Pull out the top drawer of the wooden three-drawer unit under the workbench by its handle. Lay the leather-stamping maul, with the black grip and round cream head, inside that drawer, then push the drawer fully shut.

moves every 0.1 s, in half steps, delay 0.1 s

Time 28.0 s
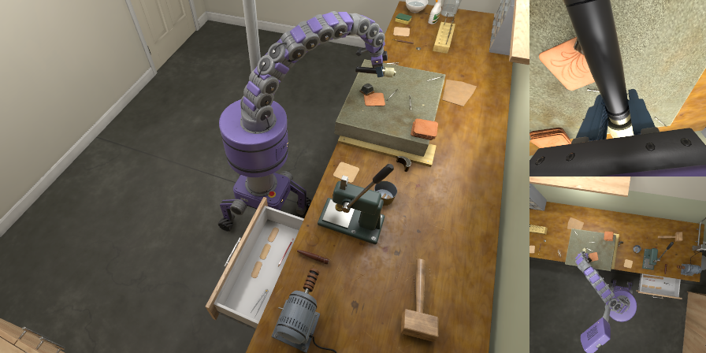C553 R619806631531595503524489596032e552722610

R414462404511510509500
R411468403511510509500e452456393
R410472403509512508500e447464395
R408476406510514507500e442468400
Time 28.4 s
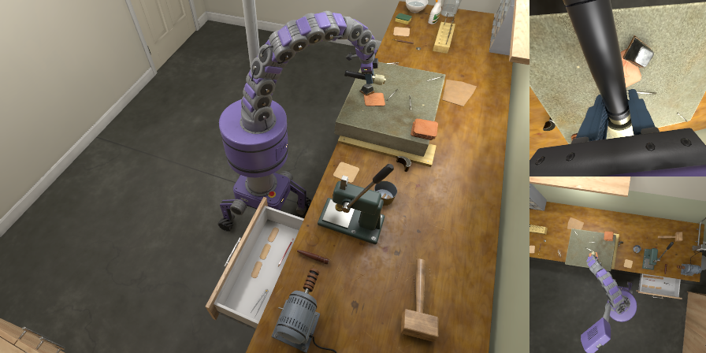C553 R600800611526596509532483593032e540708586

R406480406510514507500
R406484404510514505500
R406486404510516505500
R406486404509520504500
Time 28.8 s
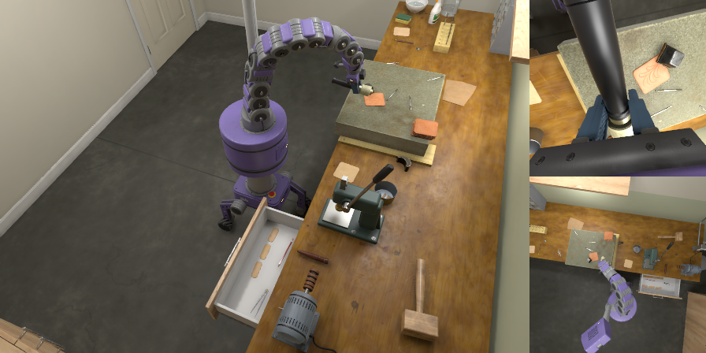C553 R580797590525596514541476588032e524701564

R405488403507522504500
R405490403507522504500
R410490403509526502500e402500426
R410494405509528502500
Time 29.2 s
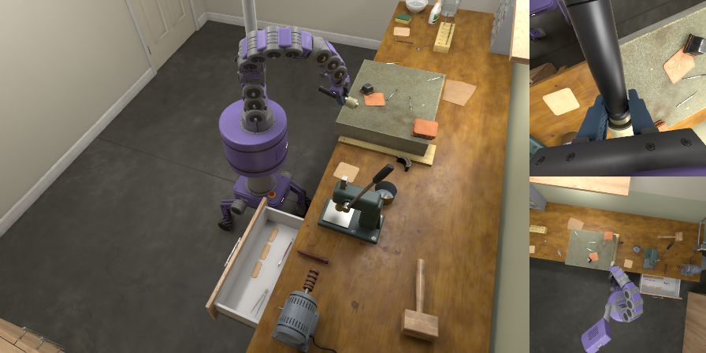C553 R560795570527595516555471578032e503698546

R414492406506530500500e400506448
R418496411504530501500e403508459
R424494412504532499500
R425494413504534499500
